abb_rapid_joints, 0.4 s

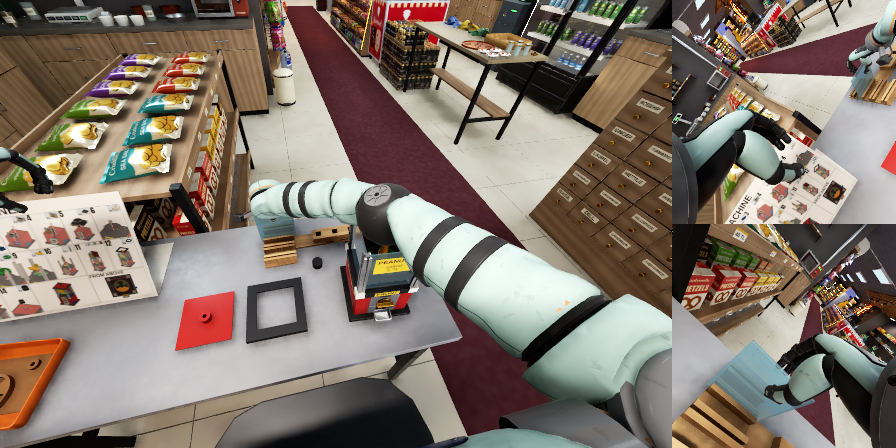R joints 87 3 -100 38 68 -53 94, 643 57 137, 13 1 -99, 99 0 13, 26, tips 13 20 105, 18 59 106, 3 59 105. L joints 81 99 -70 101 118 -64 25, 497 404 392, 0 0 -100, -97 26 0, 30, tips 13 -18 104, 18 -61 105, 4 -61 105. Torso joints 305. Base. Head -12 45. Camera 107 -14 672, 64 -15 -75, -21 -98 2
T_ROB_R: MoveAbsJ [86.6,3.2,-99.9,38.5,67.7,-53.1,94.5], vmax, fine, tool0;
T_ROB_R: g_MoveTo 26.1;
T_ROB_R: Set_thumb [12.9,20.2,104.8];
T_ROB_R: Set_index [17.7,58.9,105.8];
T_ROB_R: Set_middle [3.2,58.9,105.3];
T_ROB_L: MoveAbsJ [80.9,98.8,-70.5,101.0,118.3,-63.8,24.9], vmax, fine, tool0;
T_ROB_L: g_MoveTo 30.4;
T_ROB_L: Set_thumb [13.1,-17.6,104.2];
T_ROB_L: Set_index [18.0,-60.8,104.8];
T_ROB_L: Set_middle [3.5,-60.5,105.1];
Set_torso [305.1];
Set_base [0.0,0.0,0.0];
Set_head [-11.9,45.1];

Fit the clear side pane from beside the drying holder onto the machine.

T_ROB_R: MoveAbsJ [86.0,2.4,-100.2,37.1,66.9,-52.4,94.3], vmax, fine, tool0;
T_ROB_R: g_MoveTo 18.0;
T_ROB_R: Set_thumb [12.9,26.2,104.8];
T_ROB_R: Set_index [17.7,52.0,105.8];
T_ROB_R: Set_middle [3.2,53.9,105.3];
T_ROB_L: g_MoveTo 30.6;
T_ROB_L: Set_thumb [13.1,-17.7,104.2];
T_ROB_L: Set_index [17.8,-61.0,104.9];
T_ROB_L: Set_middle [3.5,-60.6,105.0];
Set_base [0.1,0.2,0.0];
Set_head [-11.8,45.1];
